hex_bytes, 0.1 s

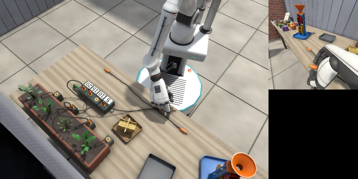R 238 1059 586, 52 85 -8, -15 0 -99, 17, tips 24 40 155, 24 94 157, 9 61 105, -14 57 94, -30 55 85. Base. Camera 1086, 1 83 55, 100 -1 0

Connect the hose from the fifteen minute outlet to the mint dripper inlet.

7F180D816800800800E09800800800800800800800800800800800800800800800800800800
